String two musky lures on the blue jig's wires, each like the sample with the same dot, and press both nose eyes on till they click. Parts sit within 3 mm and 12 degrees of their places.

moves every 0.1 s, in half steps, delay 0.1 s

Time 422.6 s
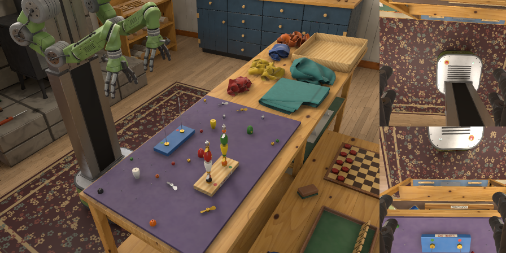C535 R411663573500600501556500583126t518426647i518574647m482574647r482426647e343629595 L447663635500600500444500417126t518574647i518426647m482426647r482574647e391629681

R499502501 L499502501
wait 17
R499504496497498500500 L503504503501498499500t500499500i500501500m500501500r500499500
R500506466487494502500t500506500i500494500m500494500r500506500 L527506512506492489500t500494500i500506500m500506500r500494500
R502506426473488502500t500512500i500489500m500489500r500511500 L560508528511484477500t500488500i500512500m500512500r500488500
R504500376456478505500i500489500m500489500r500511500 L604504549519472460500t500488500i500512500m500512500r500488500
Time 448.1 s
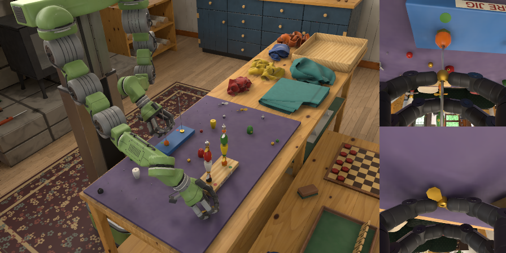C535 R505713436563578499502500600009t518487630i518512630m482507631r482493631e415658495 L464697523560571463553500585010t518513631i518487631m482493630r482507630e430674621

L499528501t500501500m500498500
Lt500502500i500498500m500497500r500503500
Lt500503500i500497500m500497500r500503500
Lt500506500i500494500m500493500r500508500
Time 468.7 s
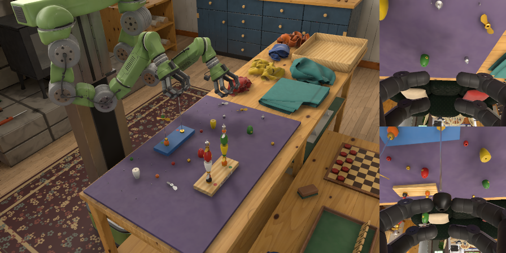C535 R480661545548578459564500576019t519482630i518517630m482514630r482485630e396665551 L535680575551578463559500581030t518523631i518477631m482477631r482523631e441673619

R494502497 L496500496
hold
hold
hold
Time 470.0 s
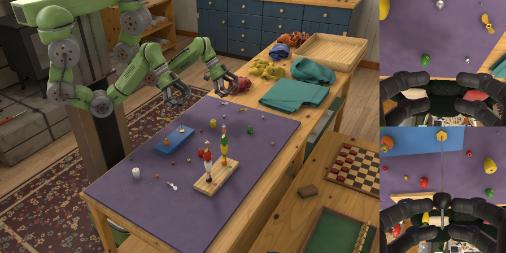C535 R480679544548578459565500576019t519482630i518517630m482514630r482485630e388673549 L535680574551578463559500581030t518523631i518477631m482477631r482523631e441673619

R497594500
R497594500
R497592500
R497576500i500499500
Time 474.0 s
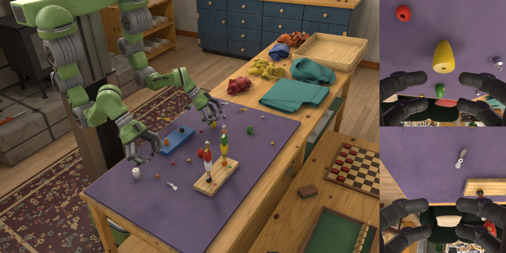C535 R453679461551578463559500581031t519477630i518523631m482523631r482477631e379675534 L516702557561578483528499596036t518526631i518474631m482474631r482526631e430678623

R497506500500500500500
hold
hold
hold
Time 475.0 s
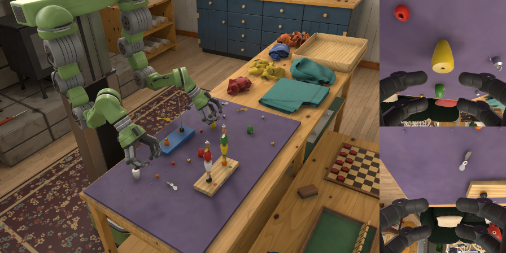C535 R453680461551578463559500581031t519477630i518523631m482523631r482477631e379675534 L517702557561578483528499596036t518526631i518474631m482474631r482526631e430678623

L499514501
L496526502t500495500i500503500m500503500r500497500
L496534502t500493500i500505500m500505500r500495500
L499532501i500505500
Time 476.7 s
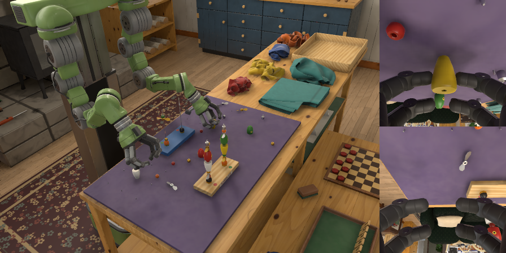C535 R453680461551578463559500581031t519477630i518523631m482523631r482477631e379675534 L516708558561578483528499596023t518520630i518482630m482483629r482516630e429679624

L491452492
L481432482500502500500
L468410470500506500500
L456396459500508500500
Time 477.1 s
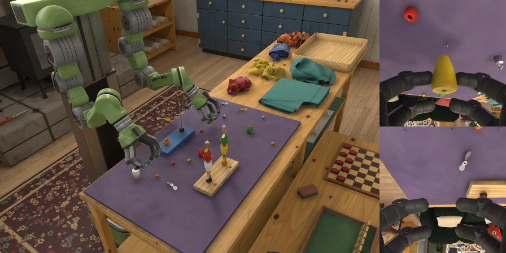C535 R453680461551578463559500581031t519477630i518523631m482523631r482477631e379675534 L514696555560578482529499596023t518520630i518482630m482483629r482516630e431676622

L443392450499510501500
L433398446499510501500
L420412443500514500500
L408426437500516500500
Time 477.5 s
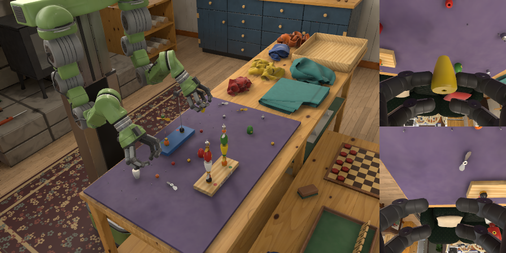C535 R453680461551578463559500581031t519477630i518523631m482523631r482477631e379675534 L499672543559577476538500593023t518520630i518482630m482483629r482516630e435669614

L400434438500518500500
L395442439500518503500
L394448444500516503500e489464452
L397454449499512501500
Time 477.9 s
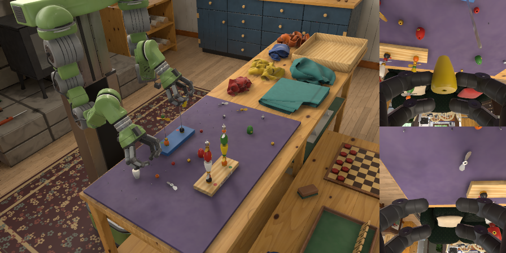C535 R453680461551578463559500581031t519477630i518523631m482523631r482477631e379675534 L478659530555578470548500588023t518520630i518482630m482483629r482516630e433662606

L416468461500510500500
L442484474500508500500
L468504487
L484518496
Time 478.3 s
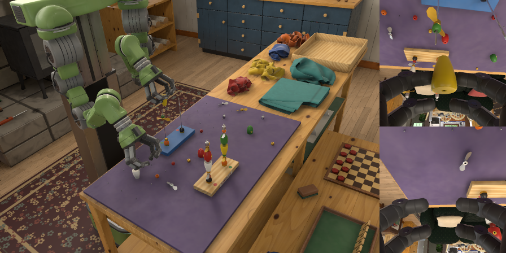C535 R452680461551578463559500581031t519477630i518523631m482523631r482477631e379675534 L465654523554577467553499585023t518520630i518482630m482483629r482516630e430659601

L494516500
L499508501499502501500
hold
hold
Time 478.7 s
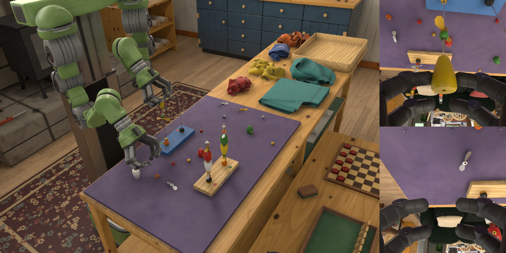C535 R453680461551578463559500581031t519477630i518523631m482523631r482477631e379675534 L464656523553578466553500585023t518520630i518482630m482483629r482516630e430660602

L497510503
L497518503
L497524503
L500528503i500502500
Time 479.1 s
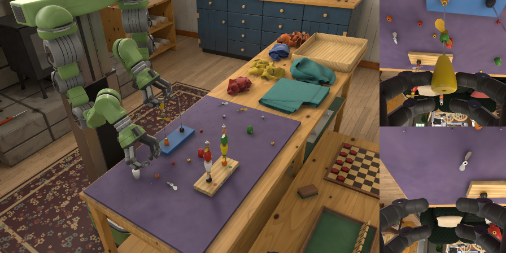C535 R453680461551578463559500581031t519477630i518523631m482523631r482477631e379675534 L463659523553578466554500584023t518520630i518482630m482483629r482516630e430661603

L501534501t500499500i500501500
L500536500t500501500i500499500m500499500r500501500
L499524501t500502500i500499500m500498500r500502500
Lt500503500i500498500m500497500r500503500
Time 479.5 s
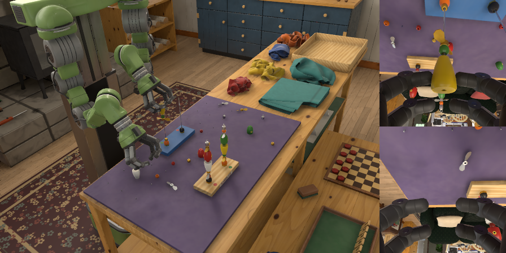C535 R453680461551578463559500581031t519477630i518523631m482523631r482477631e379675534 L463665523553578466553500584025t518521631i518481631m482483629r482517630e430664606

Lt500503500i500497500m500497500r500503500
Lt500505499i500494499m500493500r500507500
Lt500503500m500494501r500507501
Li500496500m500495501
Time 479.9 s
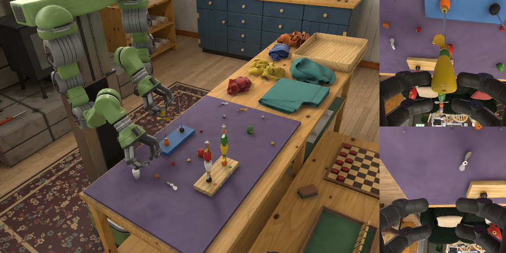C535 R453680461551578463559500581031t519477630i518523631m482523631r482477631e379675534 L463665523553578466554500584034t518526630i518476630m482477630r482523630e430664606

Lm500497501
L500498503
L500486503r500501500
L500476503t500493500i500504500m500505500r500495500
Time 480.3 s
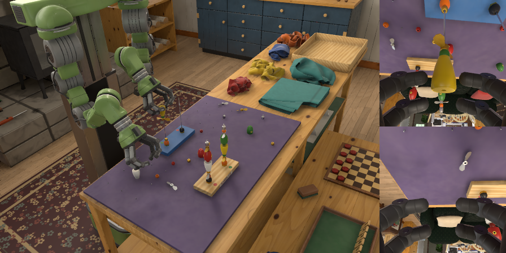C535 R453680461551578463559500581031t519477630i518523631m482523631r482477631e379675534 L464664523553578466553500584036t518526631i518474631m482475631r482525631e430664605

L500470503t500487500i500510500m500510500r500490500
L500476503i500512500m500512500r500488500
L500486503t500491500i500512500m500511500r500489500
Lt500495500i500505500m500505500r500495500
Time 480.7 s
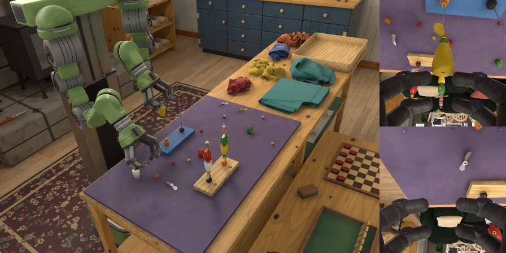C535 R453680461551578463559500581031t519477630i518523631m482523631r482477631e379675534 L464659523553578466553500584015t518514631i518483631m482484631r482516631e430661604

Lt500505500i500502499m500502499r500498499
Lt500497496i500513493m500513493r500487493
Lt500499500i500502500m500502500r500498500
L499504501t500495498i500507497m500507497r500493497
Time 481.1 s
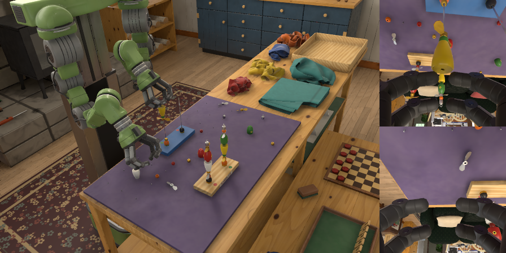C535 R453680461551578463559500581031t519477630i518523631m482523631r482477631e379675534 L464659523553578466553500584005t518513629i518492628m482492628r482508628e430661603

L499512501t500501502i500495503m500496503r500504503
L499520501t500500501
L500524503
L500532503t500500502
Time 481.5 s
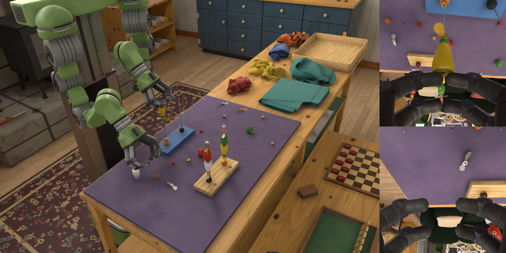C535 R453680461551578463559500581031t519477630i518523631m482523631r482477631e379675534 L464661523553578466553500585003t518510629i518491629m482490630r482509630e430662604

L501546501i500498502
L500558500t500501503i500498502
L500566500t500502503i500497503
L500568500
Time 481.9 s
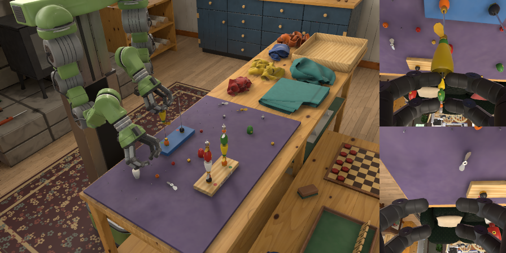C535 R452680461551578463559500581031t519477630i518523631m482523631r482477631e379675534 L464670523553578466553500585003t518509629i518490629m482490630r482510631e430666608

L500568500t500503503
L500566503t500503503i500497503
L500562503t500503504
L501554501i500496503
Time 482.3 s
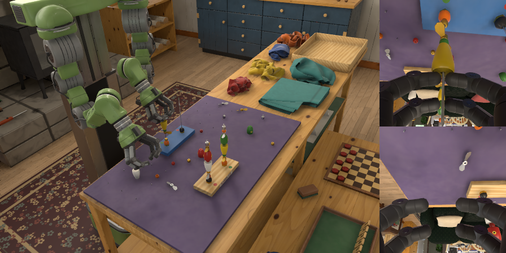C535 R452680461551578463559500581031t519477630i518523631m482523631r482477631e379675534 L464680523553578466553500585004t518510630i518490630m482490630r482510631e430670612

L500544500
L501532501
L500530503t501504504
L501526501
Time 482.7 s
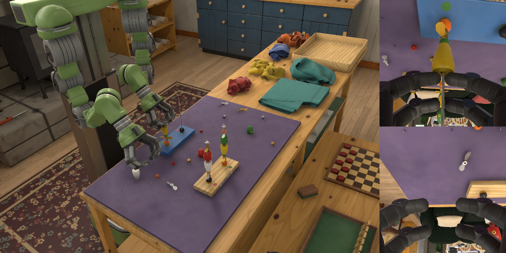C535 R452680462551578463559500581031t519477630i518523631m482523631r482477631e379675534 L463684523553577466553501585004t518510630i518489630m482490630r482510631e430671613

L500516500i500496504e498506496
L500506500e498502493
L501494501t500505505e498498493
L501490501e498494493
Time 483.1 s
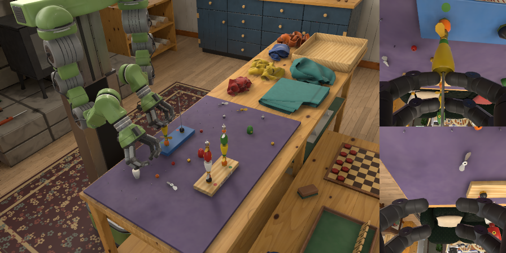C535 R452680461551578463559500581031t519477630i518523631m482523631r482477631e379675534 L463683523553578466554500584006t519511631i518488631m482490630r482510631e430671612

L500492503i500500501e498494493
Lt500498498i500502498e500494494
Lt500497496i500503497
hold
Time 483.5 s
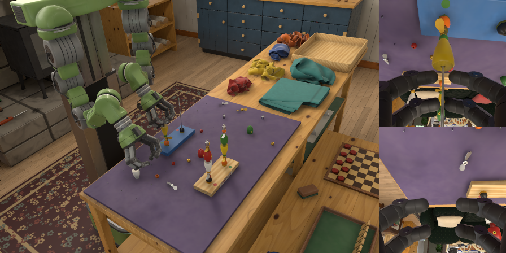C535 R453680461551578463559500581031t519477630i518523631m482523631r482477631e379675534 L464682523553578466553500584010t519513633i518487632m482490630r482510631e430671612

L496498504t500502498i500497499m500496500r500504500
L486484509t500509500i500491500m500490500r500510500
L478468515m500490500r500510500
L475454521i500493500
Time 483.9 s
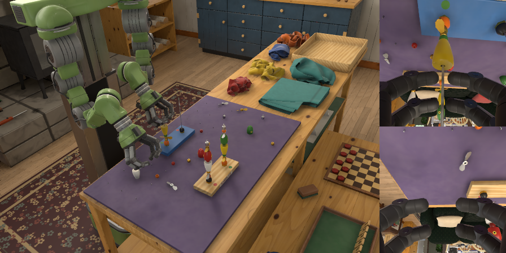C535 R453680461551578463559500581031t519477630i518523631m482523631r482477631e379675534 L462679524553578466554500584017t519517631i518484631m482484630r482516631e430669613

L478452524
L491460522500502500500
L504468517500508500500
L513472512500518500500
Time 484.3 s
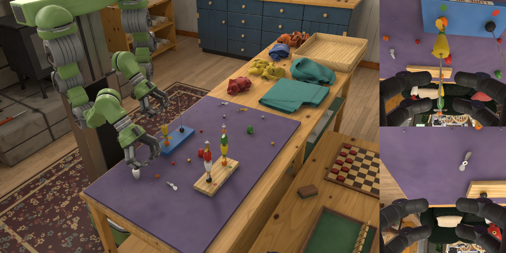C535 R452680461551578463559500581031t519477630i518523631m482523631r482477631e379675534 L459670528553577465555500584026t519521631i518479631m482479631r482521631e430667613

R502498507t500504500i500496500m500496500r500503500 L525468512500530500500
R507494522t500502500i500498499m500497499r500502499 L542460517501540501500
R516486545500498500500i500499500m500499500r500501500 L562452524500548500500
R530476571500496500500i500499500m500498499r500501500 L578452531500554500500e520490496
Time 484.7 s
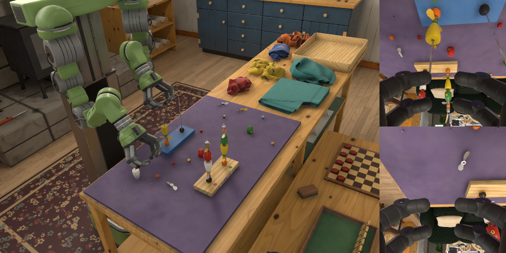C535 R454679465551578463558500581026t519479630i518521630m482521630r482479630e379674536 L467660531540578452576501565026t519521631i518479631m482479631r482521631e432666616

R541470589500496500500t500501500i500498500r500502500 L592462538501558499500
R551470601500496500500t500502500i500498500m500499500 L600488548500558497500
R556474608500496500500t500501499i500498499m500498499 L601518555499552499500
R560478609500494500500t500501500i500500501m500500501e523488505 L599542558499544499500
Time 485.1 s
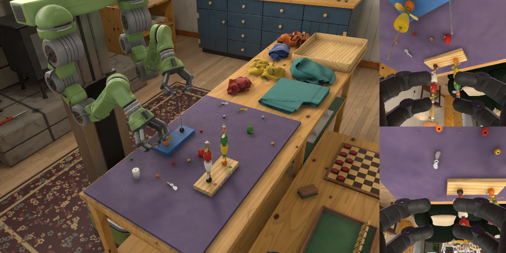C535 R463673483552578464557500582024t519480630i518519630m482520630r482481630e379672539 L484656539521578441594500533026t519521631i518479631m482479631r482521631e437664616

R563484606500492500500e534490501 L595558560499538499500
R568488603501492499500i500500501r500500501 L593566561500536500500
R571492603501492499500 L593568561500534500500
R574496603 L589568563500536497500
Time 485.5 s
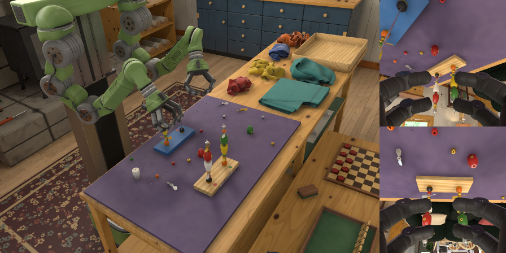C535 R477669505553578466553501585023t519480630i518520631m482520631r482481630e386670540 L504668551502578437600501505026t519521631i518479631m482479631r482521631e447665616

R572498602501494499500 L584568566500538497500
R574500603501492499500 L575570575501544499500
R572504602501492499500 L565570584501544499500
R570514602501492499500 L552572594501538499500
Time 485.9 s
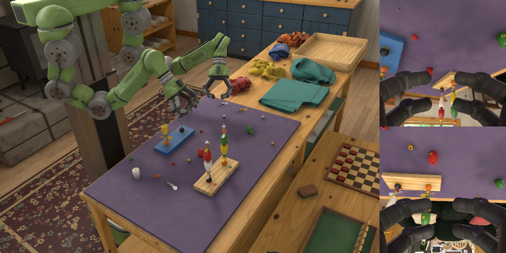C535 R493669527555578469549501587023t519480631i518519631m482520631r482481631e398667545 L521682566483577439597501474026t519521631i518479631m482479631r482521631e462662618

R561532596500490500500 L537574602501530499500
R548554584 L517572608501526499500
R531578567501494499500 L502568610501524499500
R510600545 L489560607503524497500
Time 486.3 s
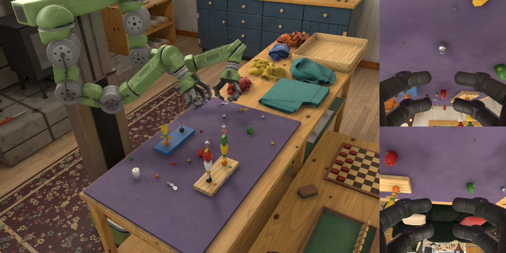C535 R506679548556578471545501589023t519480631i518519631m482520631r482481631e404667551 L528699591469577444587500452026t519521631i518479631m482479631r482521631e470658624

R493612523 L481550591503520497500
R480614504 L480536566503516500500
R476600494 L486524542503510500500
R477574490e478516494 L494510519e504470504
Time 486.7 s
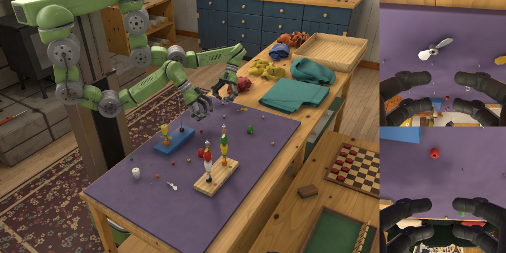C535 R504701551556578472544500590023t519480631i518519631m482520631r482481631e396674549 L525707606463577448581500442026t519521631i518479631m482479631r482521631e471654628

R484544494e483516495
R493520496e494510497
hold
R499498499
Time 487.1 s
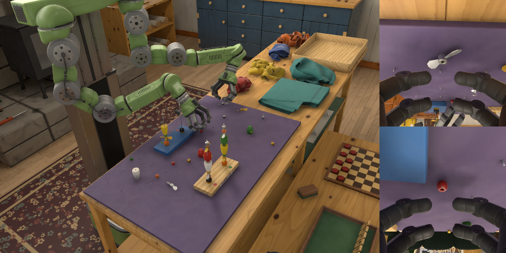C535 R502707550557578472544500590023t519480631i518519631m482520631r482481631e394677549 L524707607463578449581500441026t519521631i518479631m482479631r482521631e471652628

hold
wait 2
R496500499 L497502497
hold
hold
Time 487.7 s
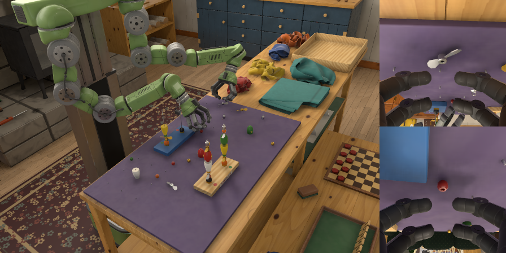C535 R502707550557578472544500590023t519480631i518519631m482520631r482481631e393677549 L524707606463578449581500441026t519521631i518479631m482479631r482521631e471652628

hold
R499514499 L497514500
R499526501t500503500i500497500m500497500r500503500 L494526500t500495500i500503500m500503500r500497500
R499532501t500505500i500495500m500494500r500505500 L496532499t500493500i500505500m500505500r500495500
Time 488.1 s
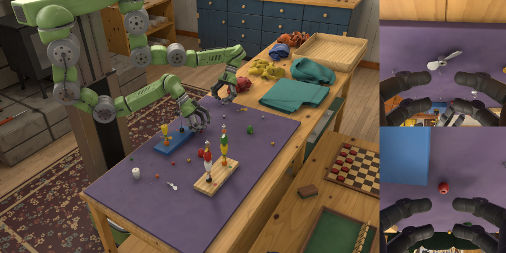C535 R502709550556578472544500590022t519481631i518519631m482519631r482481631e393677548 L524710607463578449581500441025t519520631i518479631m482479631r482521631e471654628

R497528500i500495500r500505500 L497530500i500505500r500495500
R499518499t500504500i500494499m500494499r500506499 L497520500i500505500m500505500r500495500
Rt500503500i500494499m500494499r500506499 Lt500498500i500505500m500505500r500495500
R497504500t500503500i500495500m500495500r500505500 Li500505500m500505500r500495500
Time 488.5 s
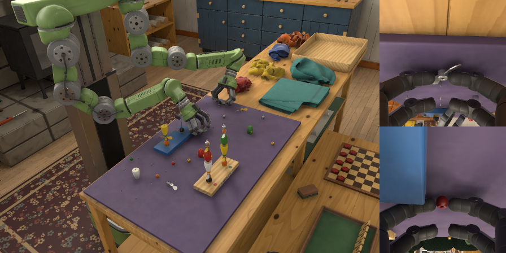C535 R502713550557578472544500590011t519486631i518513631m482512631r482488630e393678548 L524713607463578449581500441013t519514631i518485631m482485631r482515631e471657628

Rt500498500i500501500m500495500r500505500 Lt500498500i500505500m500505500r500495500
Ri500501500m500495500r500505500 Lt500497500i500505500m500505500r500495500
Rm500495500r500505500 Lt500497500i500502500m500505500r500495500
Rt500502500i500497499m500499499r500501499 Lt500501500i500500499m500505500r500495500
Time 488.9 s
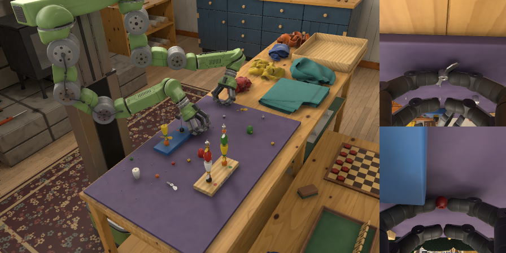C535 R502713550557578472544500590012t519485630i518513630m482507631r482493631e393678548 L524713607463578449581500441009t519512631i518488631m482491631r482509631e471657628

Lm500505500r500495500
Ri500496499m500499498r500501498 Lt500499499i500503499m500501499r500499499
Rt500503499
R499500501 Lt500498500i500504500m500501498r500499498
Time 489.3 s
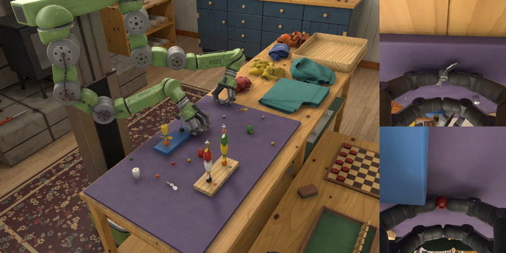C535 R502713550556578472544500590010t519486630i518511630m482507630r482493630e393678548 L524713606463578449581500441009t519513630i518488630m482493631r482507631e471657628

R499484501
R500464500 L499504499
R503438503
R506420508500502500500
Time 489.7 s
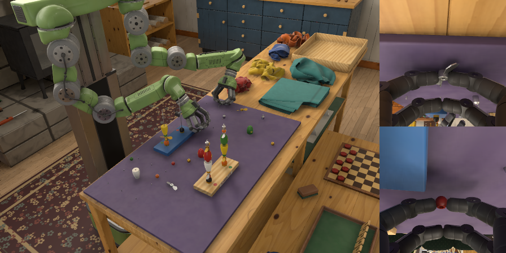C535 R502706550557578472544500590010t519486630i518512631m482507630r482493630e394676549 L524713607463578449581500441008t519512630i518488631m482493630r482507630e471657628

R511400515
R511386515500504500500
R502382510500504500500
R489388503500508500500
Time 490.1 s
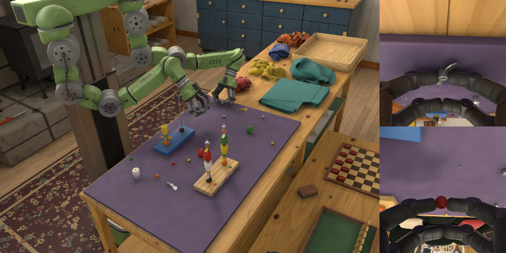C535 R504683553556578471546500589010t519486630i518512631m482507630r482493630e402669552 L524713607463578449581500441008t519512630i518488631m482493630r482507630e471657628

R463406487500516500500
R438424473500524500500
R418438465500526500500
R412446466499524501500
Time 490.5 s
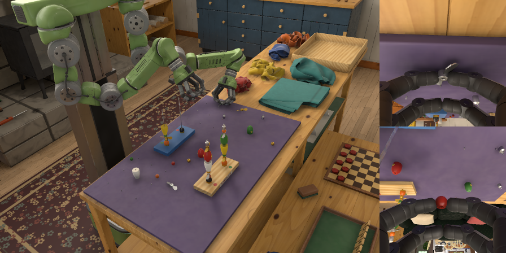C535 R490663548551577463559499581010t519486630i518512631m482507630r482493630e400663552 L524713607463578449581500441008t519512630i518488631m482493630r482507630e471657628

R425460475499518501500
R446476485
R467500494500504503500
R483518498e494506500 Le500494500
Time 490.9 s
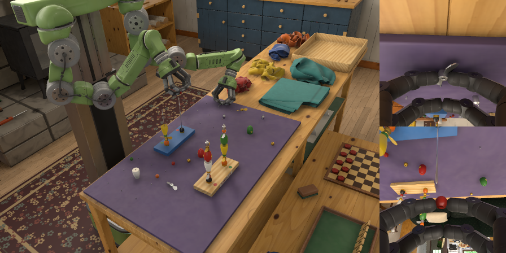C535 R481659545549578460564500577010t519486630i518512631m482507630r482493630e394662551 L524713607463578449581500441008t519512630i518488631m482493630r482507630e471657628

hold
R496508499500502500500
hold
hold
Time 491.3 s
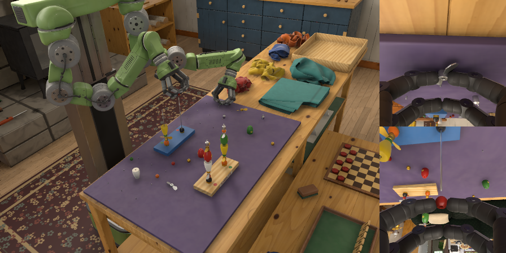C535 R480661545548578459565500576010t519486630i518512631m482507630r482493630e394663551 L524713607463578449581500441008t519512630i518488631m482493630r482507630e471657628

hold
hold
R500504500
hold
R499504499
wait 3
